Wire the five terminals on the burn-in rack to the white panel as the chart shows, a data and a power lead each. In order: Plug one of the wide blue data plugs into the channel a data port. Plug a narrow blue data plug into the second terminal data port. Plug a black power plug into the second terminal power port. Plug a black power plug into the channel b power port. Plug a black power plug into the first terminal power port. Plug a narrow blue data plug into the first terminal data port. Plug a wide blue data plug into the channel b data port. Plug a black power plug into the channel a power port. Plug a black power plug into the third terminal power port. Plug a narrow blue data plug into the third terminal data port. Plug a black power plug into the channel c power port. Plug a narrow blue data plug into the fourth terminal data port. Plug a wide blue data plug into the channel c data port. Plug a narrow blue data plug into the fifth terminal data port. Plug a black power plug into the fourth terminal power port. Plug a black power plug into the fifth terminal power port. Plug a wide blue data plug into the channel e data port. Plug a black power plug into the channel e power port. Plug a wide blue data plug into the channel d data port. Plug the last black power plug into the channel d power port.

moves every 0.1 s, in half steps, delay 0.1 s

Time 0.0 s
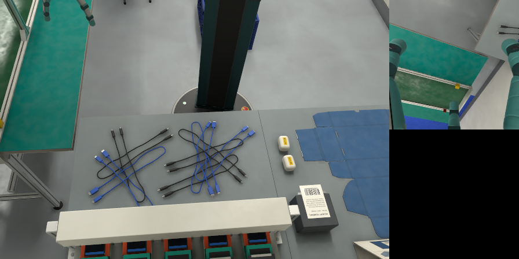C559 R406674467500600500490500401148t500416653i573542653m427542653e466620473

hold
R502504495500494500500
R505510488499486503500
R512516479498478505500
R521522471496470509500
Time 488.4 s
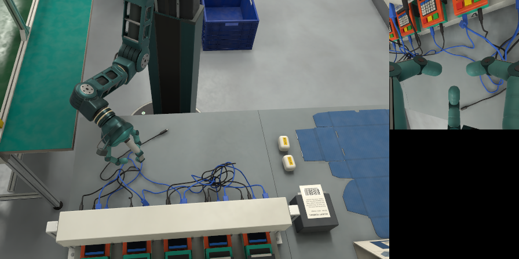C559 R461724358541585466435553555040t500472637i524514636m476514636e455701445

hold
R500502500
hold
R501506496
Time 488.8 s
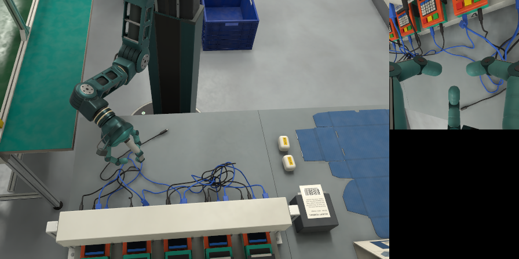C559 R461724358541585466435553555040t500472637i524514636m476514636e455701445

R500518486500502500500
R502534472
R504550458
R505560450
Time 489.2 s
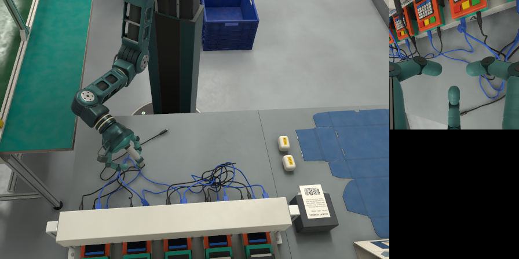C559 R462731353541585466436553555040t500472637i524514636m476514636e454700441

R503560450
R503554454
R501542464
R504530474
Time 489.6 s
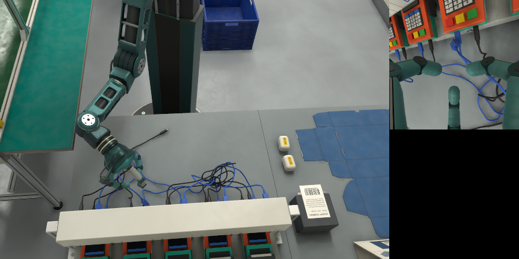C559 R462742343541585466436553555040t500472637i524514636m476514636e452696433

R502516486
hold
hold
hold
R505504495499500510500t500504500i497498500m503498500
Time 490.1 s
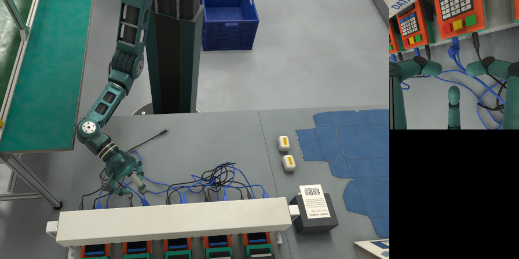C559 R462744341540585466436553555040t500472637i524514636m476514636e452695431

R512508488499500518500t500503499i498499499m502499499
R516512484499500522500t500505498i495497497m506497497
R515512482499500522500t500499500i499500500m501500500
R515512484499500522500t500502499i496498499m504498499
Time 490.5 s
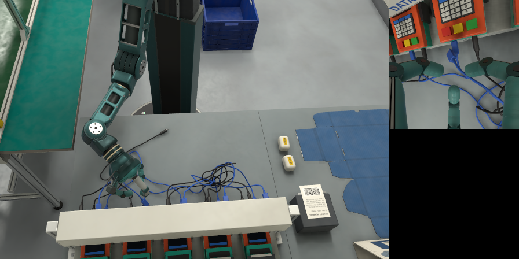C559 R464746338529589465429545555032t500476635i521512635m479512635e455695430

R512508486499500520500t500500501i500500502m499500502
R507506491500500514500t500502499i498499499m502499499
Rt500500501i501501501m499501501
hold
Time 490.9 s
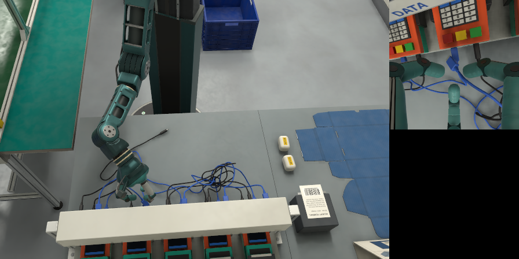C559 R466748336518592465424536555030t500476635i520511635m480511635e458695429

hold
R503510496
R505520493
R505522491
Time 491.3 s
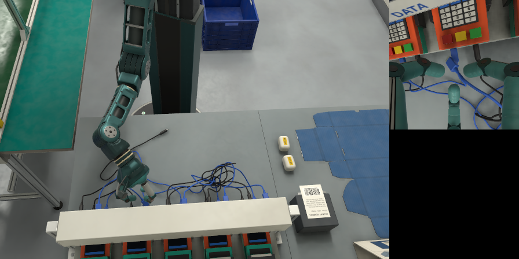C559 R466750335518592465424536555031t500476636i521512636m479512636e458694428

R503520490
R501514494
hold
hold
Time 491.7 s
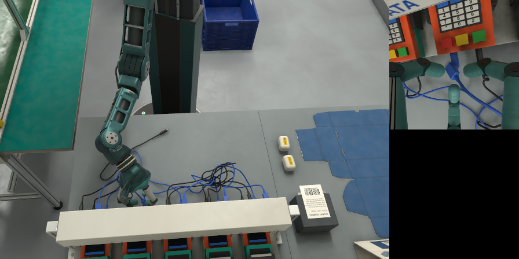C559 R467753334518592465424536555031t500476636i521512636m479512636e457693427

hold
Rt500505500i496498500m504498500
hold
Rt500505500m504498500
Rt500504500i496498500m504498500
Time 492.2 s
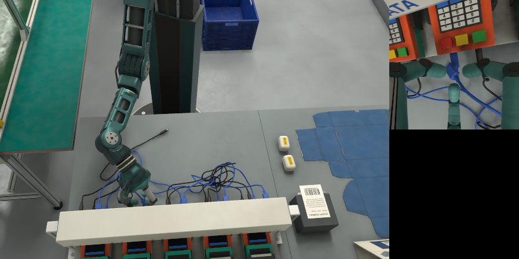C559 R467753334518592465424536555024t500480636i518510636m482510636e457693427

Rt500503500i496498500m504498500
Rt500503500i496498500m504498500
Rt500504500i496498500m504498500
Rt500504500i496498500m504498500
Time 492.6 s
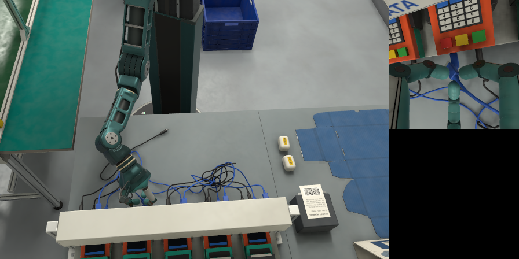C559 R467753334518592465424536555015t500484636i514508636m486508636e457693427

Rt500504500i496498500m504498500
Rt500504500i496498500m504497500
Rt500501499i498499499m503498498
Rt500505496i494496495m508496494
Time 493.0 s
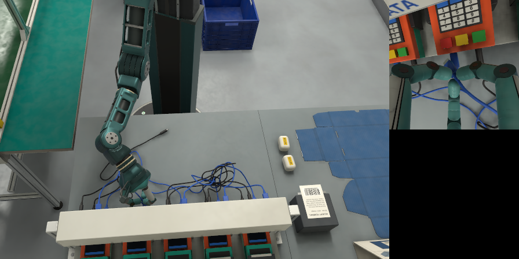C559 R467753334518592465424536555009t500488637i511506637m488507638e457693427

Rt500508494i490494492m512493490
Rt500509495i490494493m513493490
Rt500505498i494497497m507496495
hold
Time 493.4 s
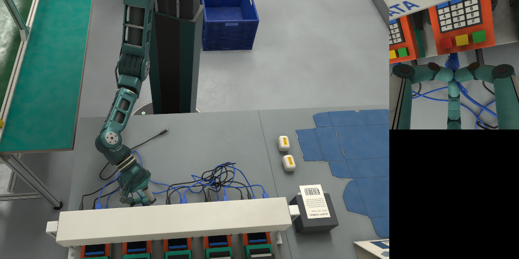C559 R467753334518592465424536555004t500490636i509505635m491505636e457693427

R500502502t500505497i493496496m508496495
Ri494496496
hold
R500498502
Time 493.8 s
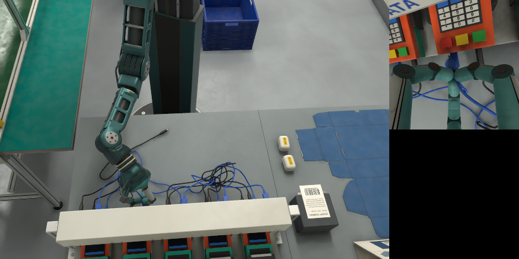C559 R467753334518592465424536555004t500490636i508505635m491505637e458693427

R497492504
R495482509
R489472517
R491472517496502497500i493496496
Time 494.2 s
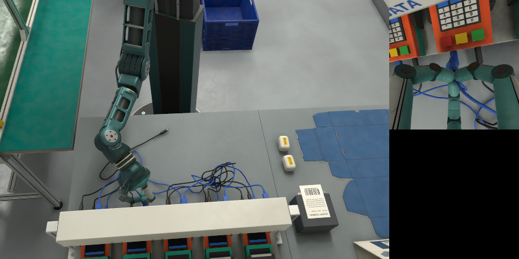C559 R466750335518592465424536555002t500492635i508505635m491505637e457695430

R496478512488504496500t500503498
R501486510481504493500
R500486512475506488500
R500484512472510486500
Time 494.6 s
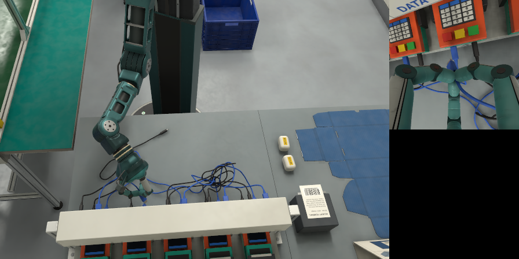C559 R466746338521587455427544553002t500492634i508505636m491505637e458699438

R501482510472512484500t500503498i493496495m509495493
R501484508472514484500t500504498i492495494m510494493
R501484506474516484500i491495494m510494492
R501484504476518482500t500505497i490494493m511494491
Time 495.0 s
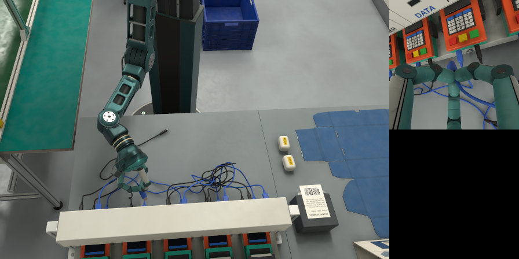C559 R466742339525573437438562548002t500493634i508505636m491505637e460703448

R502482502476518482500
R504482503476520482500
R504482499478522483500t500504497i491495493m510494492
R505480497482524483500t500504498i492496494m509495493
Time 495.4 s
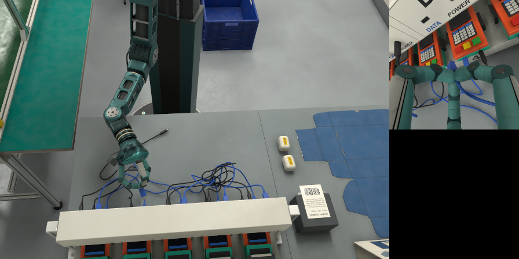C559 R466737339523558422454577544002t500493634i508505636m491505637e463705455

R505478495484526484500t500503498i493496495
R505476491487526482500
R506474489489528480500t500504498i492495494
R506472485493526481500
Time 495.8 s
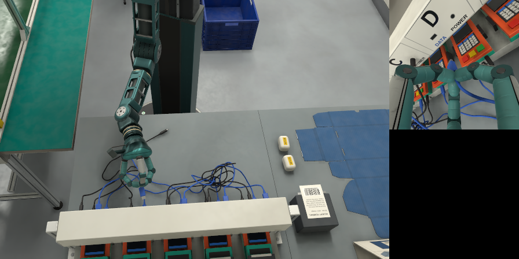C559 R467732337514547413473587542002t500493635i508505636m491505637e466705459

R507470483496524483500m510494493
R507468479500518486500t500503498i493496495m509495494
R507468477501510490500
R505474481499506494500
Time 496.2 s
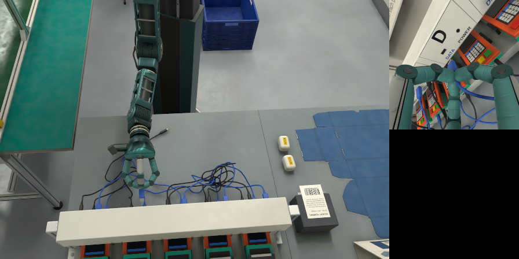C559 R468727334506544410489589543001t500493635i508505636m491505637e467705458

R503486490
R500496498500500500500
hold
hold
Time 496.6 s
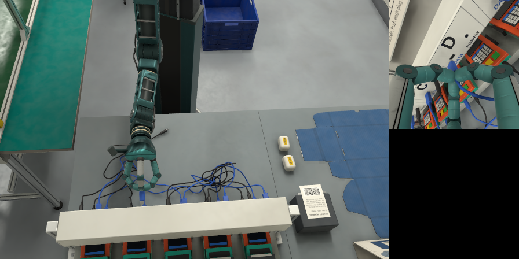C559 R469723331505544410492590543001t500493635i508505636m491505637e467705456

R500500502
R500506500
R500516500e500516500
R500526500e500528500
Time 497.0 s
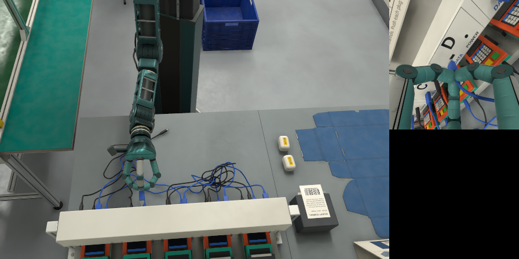C559 R469724332505544410492590543001t500493635i508505636m491505637e467706456

R500526500e500530502
R500514500e500516500
hold
hold
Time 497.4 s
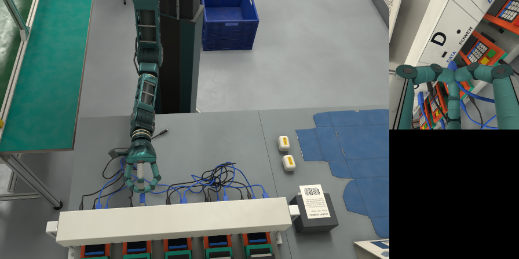C559 R469728332505544410492590543001t500493635i508505636m491505637e467710456

R500500502494498499500
R498502502486496496500
R496502501485494494500
R494500499485494494500
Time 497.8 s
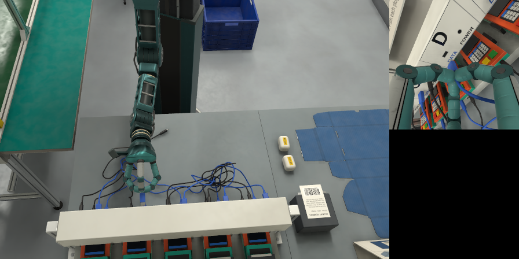C559 R468728332507538408493592538001t500493635i508505636m491505637e467710456

R496500499484496496500
R496500499484496496500
hold
hold
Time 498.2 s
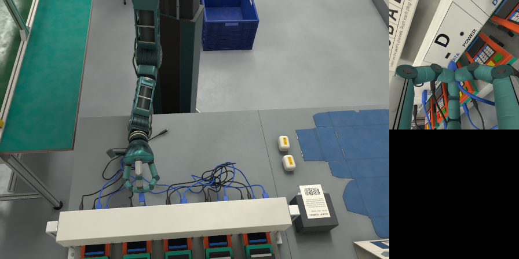C559 R468728332512527405495596527001t500493635i508505636m491505637e466709454

R500500502500500500500
hold
hold
hold
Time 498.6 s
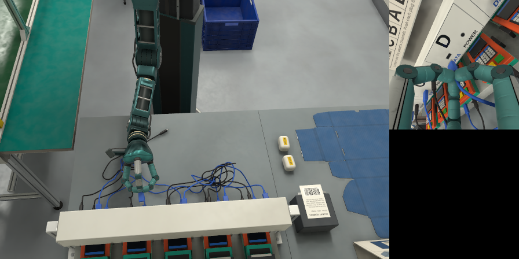C559 R468728332512527405495596527001t500493635i508505636m491505637e466710454

Re500510502
Re501520504
R500498500e501526506
Re501530506
Re501534506
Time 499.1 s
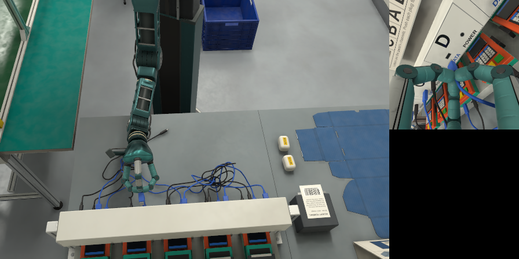C559 R468728332512527405495596527001t500493635i508505636m491505637e466715456

Re501538506
Re501542506
Re501544506
Re499544504
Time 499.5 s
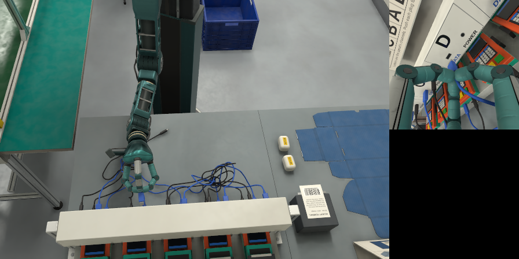C559 R468728332512527405495596527001t500493635i508505636m491505637e466721457

Re500542502
Re500540500
Re500538500
R500500500e500536498
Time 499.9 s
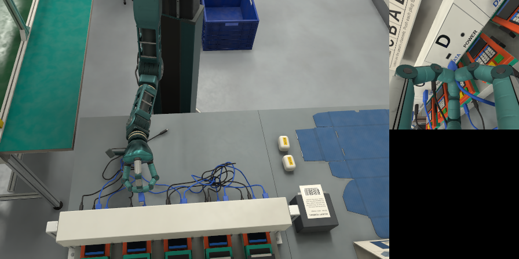C559 R468728332512527405495596527001t500493635i508505636m491505637e466732457

Re500532498
Re500526498
R500500500e500520498
Re500514498
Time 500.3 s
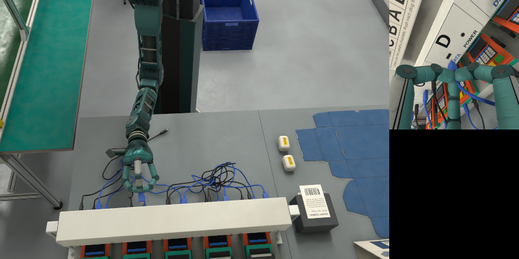C559 R468728332512527405495596527001t500493635i508505636m491505637e466738457

hold
hold
R500500498498500500500
R502498488496506499500
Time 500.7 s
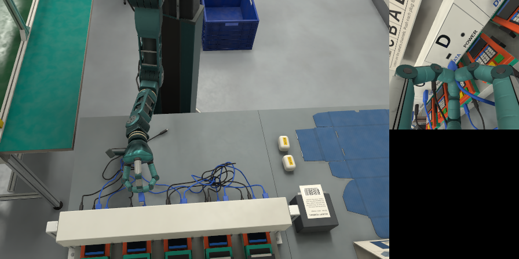C559 R468728332512527404495596527002t500493635i508505636m491505637e466739457

R501498478496510499500
R503500482498508500500
R503502490
R503502496
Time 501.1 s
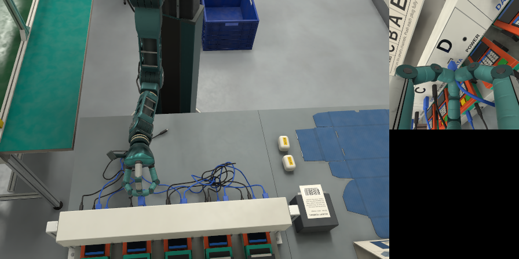C559 R468728328507525403497597525001t500493635i508505636m491505637e467738454

R503502496
R503502496
R503504496
R503502494
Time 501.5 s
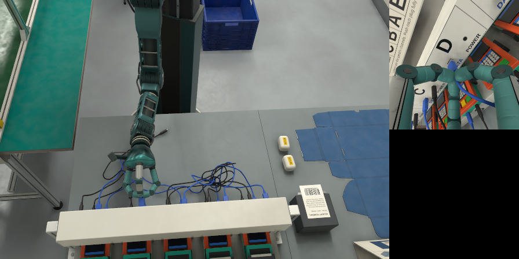C559 R468728328507525403497597525001t500493635i508505636m491505637e467738453

R505502493
R505502493t500504498i492495495m510495493
R503502490t500505497i491495493m511494491
Ri490494493m512493491
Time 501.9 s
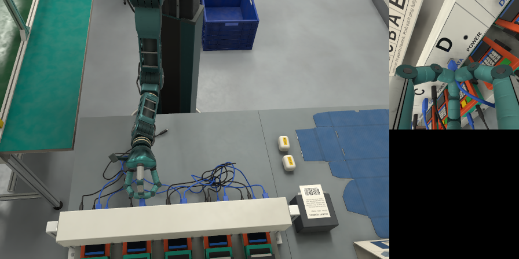C559 R469728327507525403497597525001t500493635i508505636m491505637e467738452

R501502492i489494492
hold
hold
R502506488501500496500
R504508486501500492500
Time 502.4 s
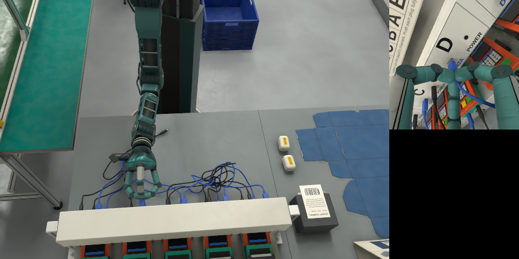C559 R469728327507525403497597524001t500493634i508505636m491505637e467738452

R505506482501500492500
R503504478
R503502478500500498500
R503504478
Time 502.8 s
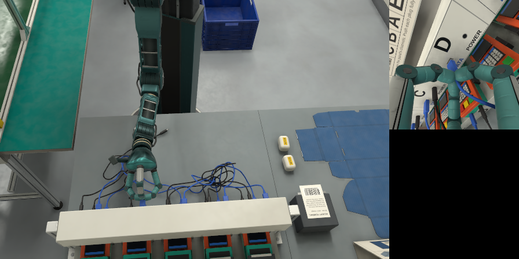C559 R469729326508524403501597524002t500493634i508505636m491505637e467737451

R503506482501500504500
R502504484500500512500
R502504484499500518500
R502504484499500518500
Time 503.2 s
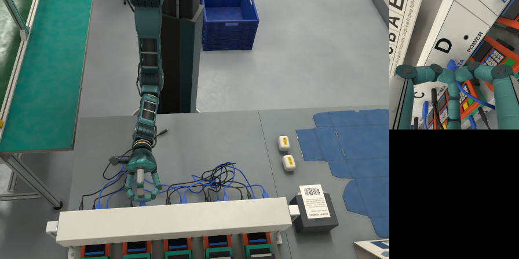C559 R469729325506524403496597524002t500493634i509505636m491505637e467737450

R502504484501500506500
R502504484501498492500
R501502490501498490500
R501498496501500492500
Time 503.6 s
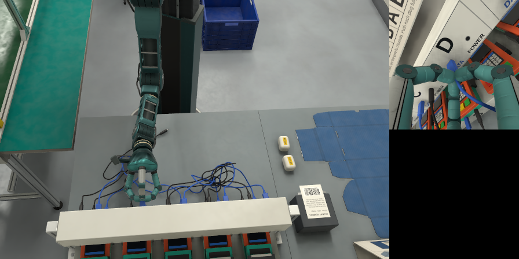C559 R469729325507524403494597524002t500493634i509505636m491505637e467737450

R500498502
R499500506
R499500506
R499500506t500504498i492495494m509495493
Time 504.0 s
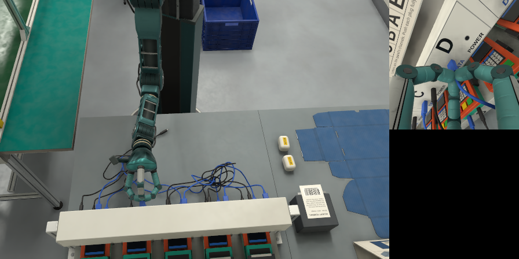C559 R469729325507525403496597524001t500493635i508505637m491505638e467738451

Rt500505497i491495493m510494492
Ri490494492m511494491
Rt500505496
R500500502t500499498i495497494m506497493
Rt500489501i506504498m494503497
Rt500481502i514508500m487508499
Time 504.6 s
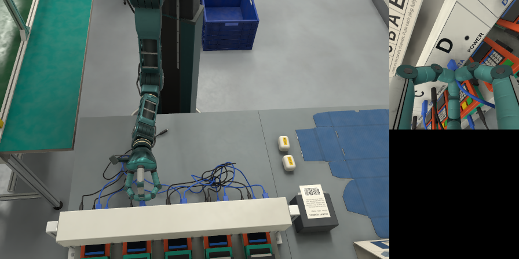C559 R469729326507525403496597524002t500493634i508505636m491505637e467738451

R501500506i515509501m485508500
R499498508t500490501i511506501m489506501
R499496508i504503500m496503500
R498492512
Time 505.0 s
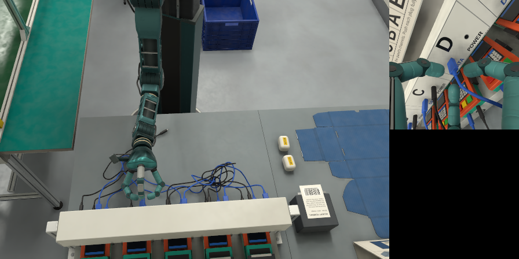C559 R469728327507525403497597524036t500474637i523513636m477513636e467738453

R499484518
R499472522
R496464524
R498474516
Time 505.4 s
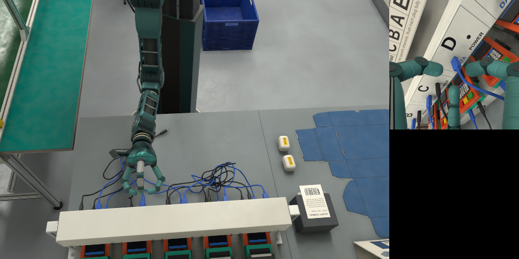C559 R469725330507525403496597525037t500473637i523513636m477513636e467738455

R499490506
hold
hold
hold
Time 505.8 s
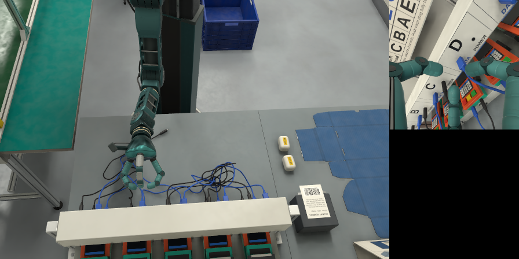C559 R469722332507525403497597525037t500473637i523513636m477513636e467739457

R500494500
R500484500e500486500
R500474500e500472502
R500464500e500462502
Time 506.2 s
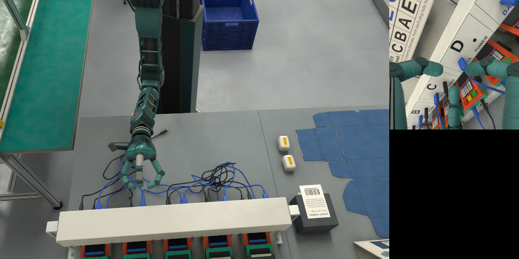C559 R469719332507525403497597524037t500473637i523513636m477513636e467736457

R498456502e500460500
R498446502e500458498
R500452500e500458498
R500458500e500458500
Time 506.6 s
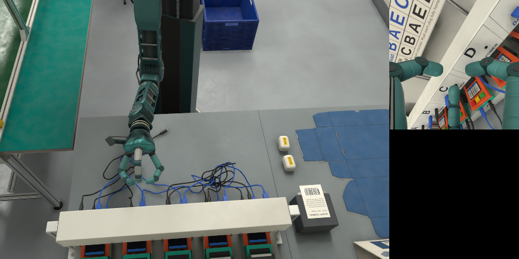C559 R469709332507525403496597524037t500473637i523513636m477513636e467727456

R500456500e500458500
R500458500e500458500
R500458500e500458500
R500458500e500458500
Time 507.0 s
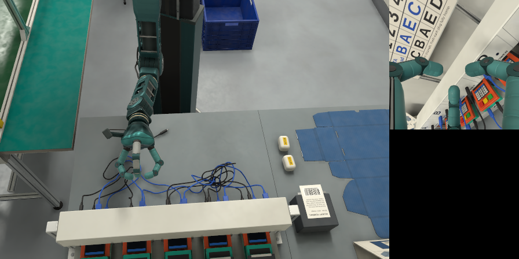C559 R469701332507525403497597524037t500473637i523513636m477513636e467720456

R500458500e500458500
R500458500e500458500
R500458500e500458500
R500456500e500458500
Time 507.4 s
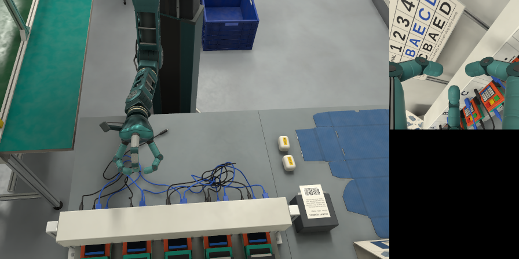C559 R469692332507525403497597524037t500473637i523513636m477513636e467711456

R500458500e500458500
R500460500e500458500
R500458500e500458500
R500458500e500458500
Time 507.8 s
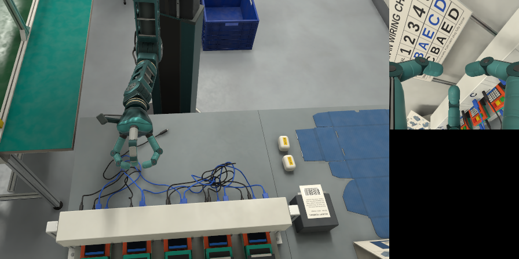C559 R469683332507525403497597524037t500473637i523513636m477513636e467702456

R498458500e500458500
R498460500e500458500
R500460500e500458502
R500466500e500458502
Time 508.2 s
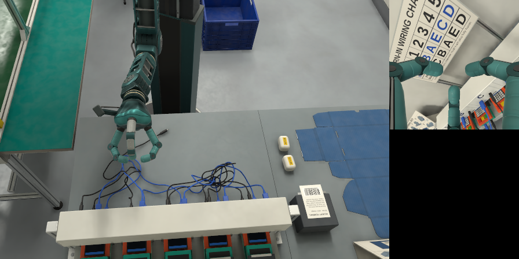C559 R469673332507525403497597524037t500473637i523513636m477513636e467691456

R500478500e499466504
R500490500
hold
hold
